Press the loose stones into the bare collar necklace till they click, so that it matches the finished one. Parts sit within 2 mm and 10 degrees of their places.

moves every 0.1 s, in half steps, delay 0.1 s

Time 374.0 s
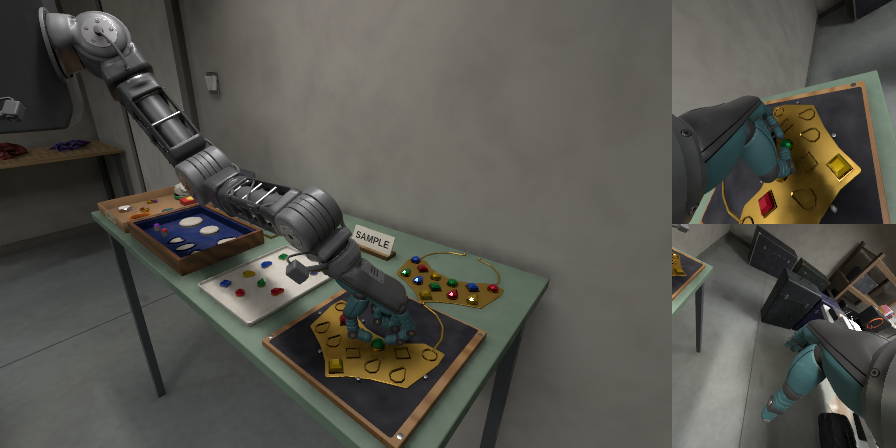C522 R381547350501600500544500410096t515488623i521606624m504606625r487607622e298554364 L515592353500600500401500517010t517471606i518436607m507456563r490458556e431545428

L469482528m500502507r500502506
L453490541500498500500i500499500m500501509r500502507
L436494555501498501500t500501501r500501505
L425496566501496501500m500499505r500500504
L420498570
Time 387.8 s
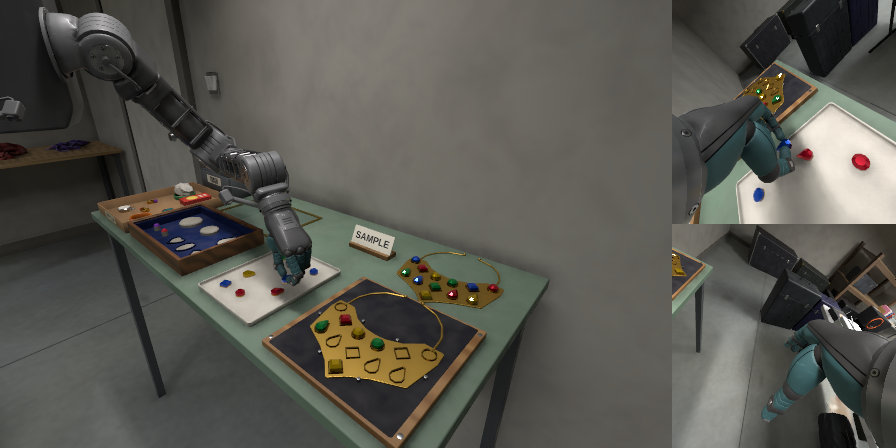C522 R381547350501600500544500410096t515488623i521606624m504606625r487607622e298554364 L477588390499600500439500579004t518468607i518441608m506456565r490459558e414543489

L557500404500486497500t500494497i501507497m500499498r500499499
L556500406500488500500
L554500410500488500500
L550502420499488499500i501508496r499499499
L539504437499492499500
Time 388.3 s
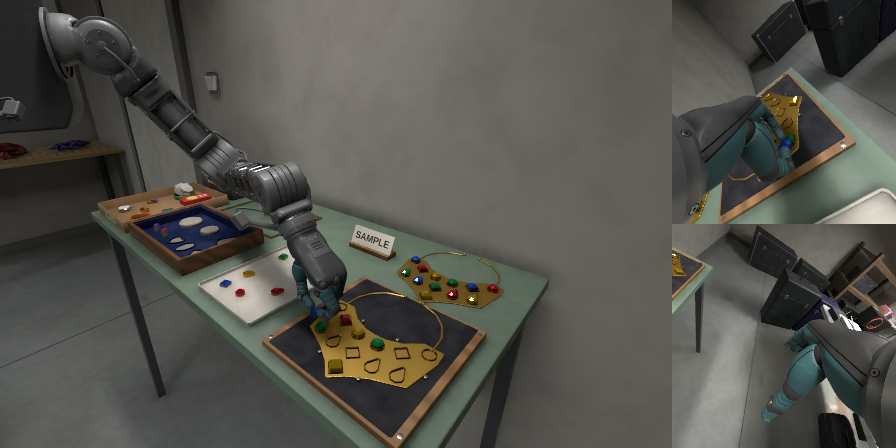C522 R381547350501600500544500410096t515488623i521606624m504606625r487607622e298554364 L494589363500600500429499571005t518468607i518441608m506455563r490458556e429548457

L526504455499494499500
L516502473
L509502486
hold
L500500500500498500500
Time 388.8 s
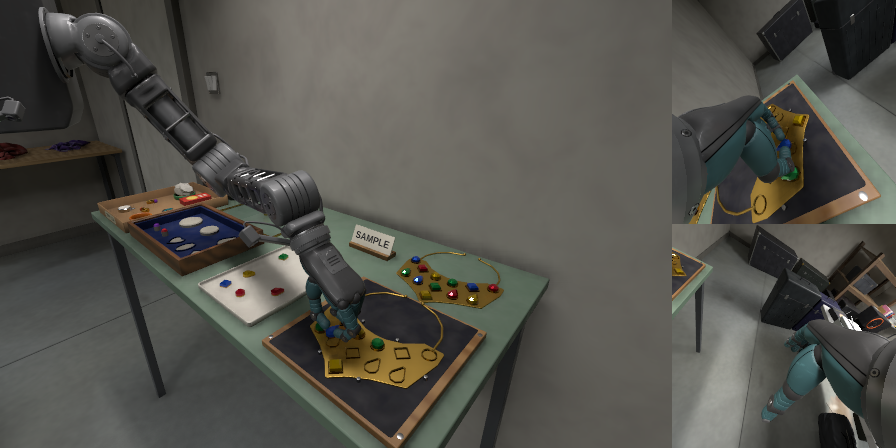C522 R381547350501600500544500410096t515488623i521606624m504606625r487607622e298554364 L498589355500600500427500569005t518468607i518441608m506455563r489457556e431547449

L499500499
L499500499
hold
hold
hold
L501506501500502500500
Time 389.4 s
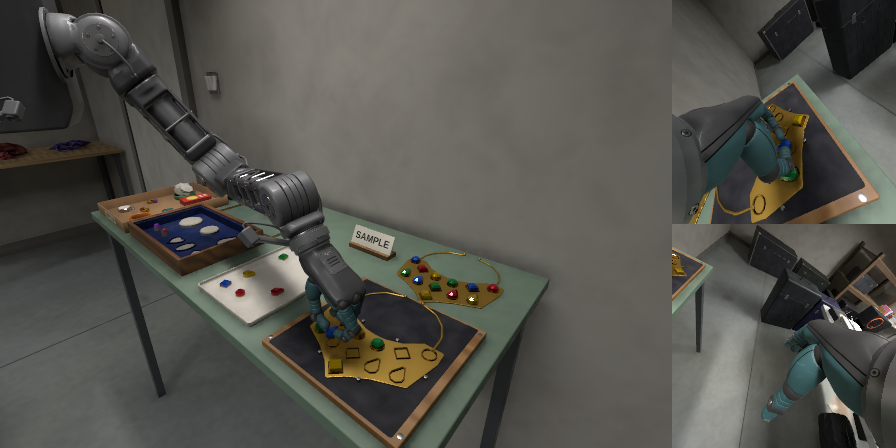C522 R381547350501600500544500410096t515488623i521606624m504606625r487607622e298554364 L498589355500600500427500568005t518468607i518441608m506455563r489457556e431547449

L503514500
L503516500500502500500
L500512500
L499510501
L497510503
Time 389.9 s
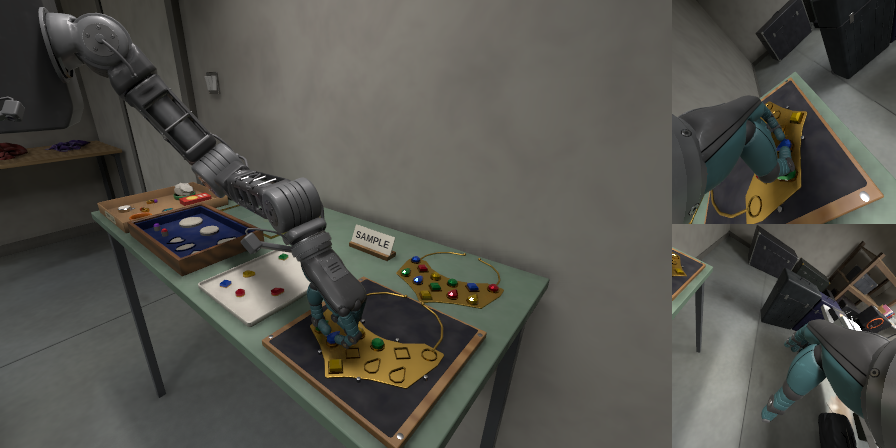C522 R381547350501600500544500410096t515488623i521606624m504606625r487607622e298554364 L498592355500600500428500569005t518468607i518441608m506455563r489457556e431547449

hold
hold
hold
L499506501t500497498i501504498
L500504500t500500501i500501500
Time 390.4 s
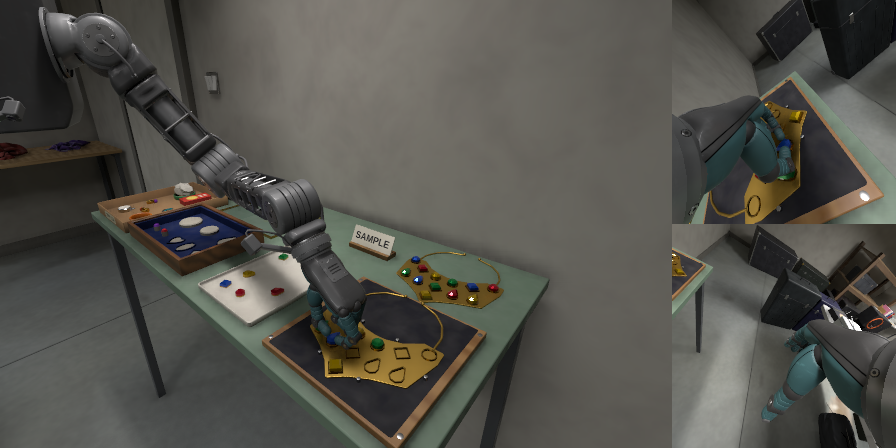C522 R381547350501600500544500410096t515488623i521606624m504606625r487607622e298554364 L498593355500600500428500569005t518468607i518441608m506455563r489457556e431548449

L500500500t500502500i500498500
L500494500t500505501i499496500
L500488500t500505501i499495500
L500484500t500502500i499495500m500501504r500501503
L500490500i500498500m500500506r501503506
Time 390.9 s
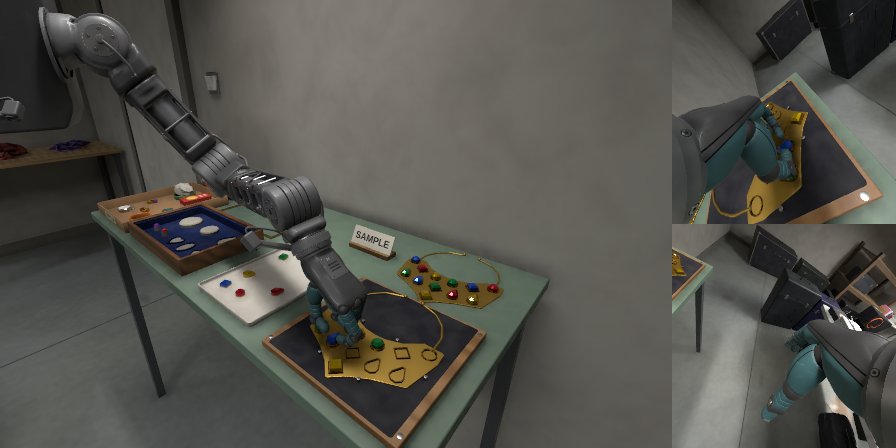C522 R381547350501600500544500410096t515488623i521606624m504606625r487607622e298554364 L498591355500600500428500569012t517472608i518437608m506455563r489457556e431547449

L500496500m500500506r501502507
Lt500499499i500500499m500500506r501502506
Lm500501505r500500505
Lt500494500i501505500m500501505
L501498504t500495500
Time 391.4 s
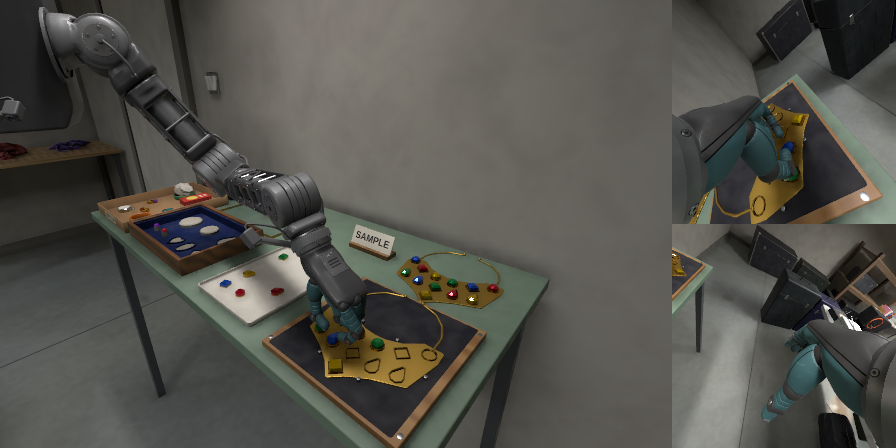C522 R381547350501600500544500410096t515488623i521606624m504606625r487607622e298554364 L498590355500600500428500569011t517471607i517435608m506456572r490460565e431547449

L501496507r500500501
Lt500498500i500505500
L500502503i500505500
Lt500498500i500505500
L500504500t500497500i501506500
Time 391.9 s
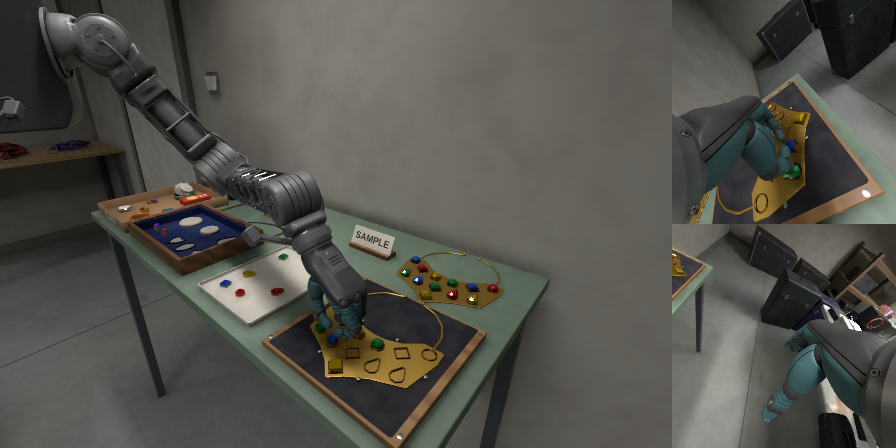C522 R381547350501600500544500410096t515488623i521606624m504606625r487607622e298554364 L498590356500600500428500569001t517466607i518443608m506457575r490460566e431547450

L500506500i501505499
L500508500t500497499
L496518504t500497499
L491526506t500496500i500501500
L487534510t500499500
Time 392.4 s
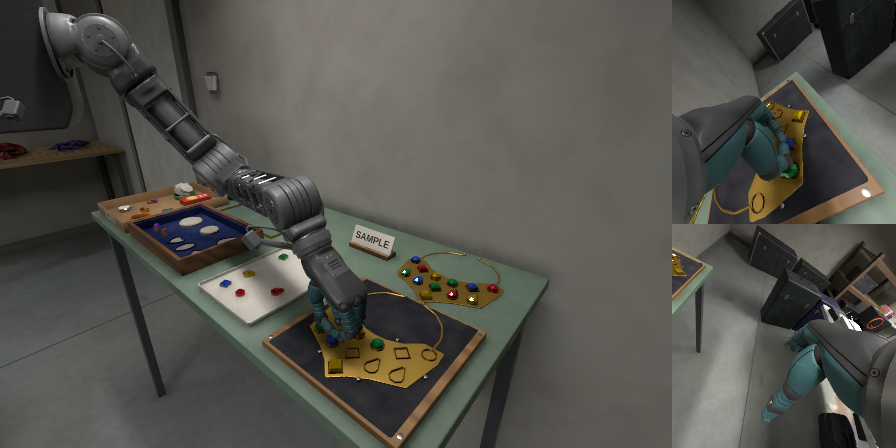C522 R381547350501600500544500410096t515488623i521606624m504606625r487607622e298554364 L498592356500600499428501569000t517462606i520449606m507457575r490460566e431547450

L484542513t500497498i500503499m500500499r500500499
L483542514m500500498r500500498
Lm500500497
L483540514t501497500r500500498
hold
L484536513i500502502
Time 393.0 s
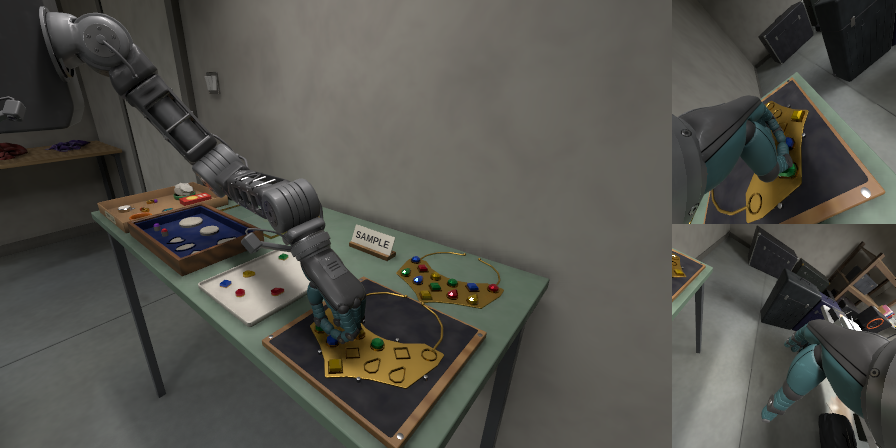C522 R381547350501600500544500410096t515488623i521606624m504606625r487607622e297554364 L498592356501600498428503569000t517463604i520449604m507457572r490460564e430548451

L491518506t500500501i499498503
L499498501t500507503i498490503m500500502r500500502
L500490500t500511502i498484503r500500503
L501486499t500511501i498484502
L497484506500502500500t500506500i499491501
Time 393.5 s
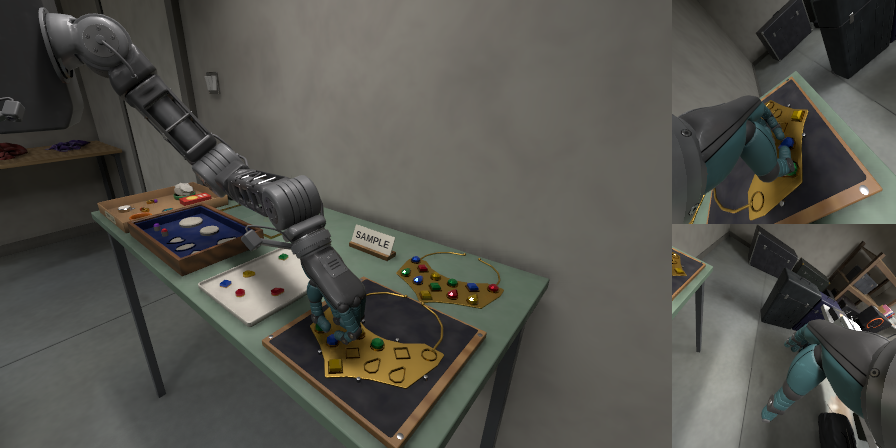C522 R381547350501600500544500410096t515488623i521606624m504606625r487607622e298554364 L498591357500600500428500569008t517470607i518437607m507457573r490460566e431548450

L487486515500506500500
L473492532500512500500i499500500m500500501
L459494546500516500500i500501500
L445498563500522500500
L435500573500526500500
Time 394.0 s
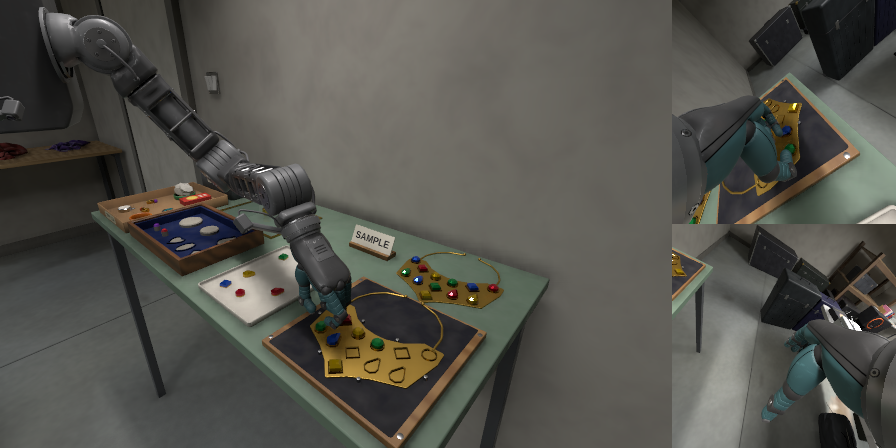C522 R381547350501600500544500410096t515488623i521606624m504606625r487607622e298554364 L489588367500600500437500577014t517474607i517432608m507457574r490460566e428547464

L430500580501528501500
L430500580501530501500
L432500579499530501500e460474593
L432500579499528501500
L429500579501528501500
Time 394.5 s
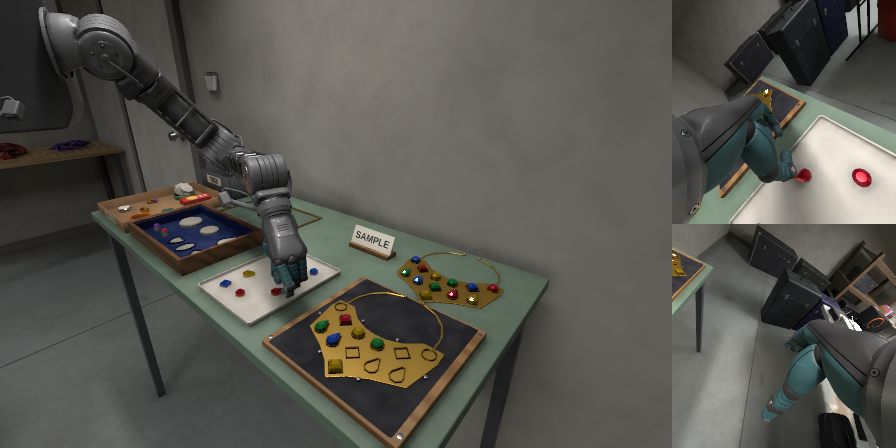C522 R381547350501600500544500410096t515488623i521606624m504606625r487607622e298554364 L472588386501600500457501590014t517474607i517433608m507457574r490460566e421542486

L430502577501528501500
L436508575500526503500
L442514569500524503500
L453516555500520500500
L467516538500514500500
